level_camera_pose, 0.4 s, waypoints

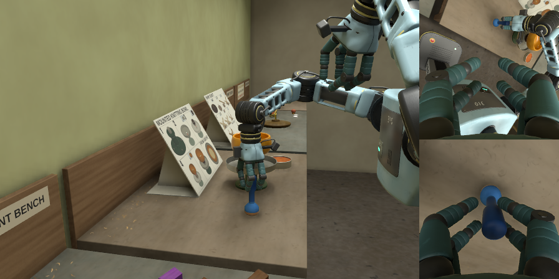R 116 391 1030, 1 100 -2, 28 -2 -96, 24, tips 19 -21 131, 19 19 130, -19 18 130, -19 -19 130. L 259 59 748, -16 85 51, -25 -53 81, 22, tips 18 19 131, 19 -19 132, -19 -19 131, -19 19 131. Camera 482, -1 23 97, 100 2 0
R529598507501600498528498404024t500500500i500500500m500500500r500500500 L565515437484585551475447581022t500500500i500500500m500500500r500500500

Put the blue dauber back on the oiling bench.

R529592508501600498528498404041t500493500i500510500m500511501r500490501 L565515437484585550475447581022t500501500r500501500
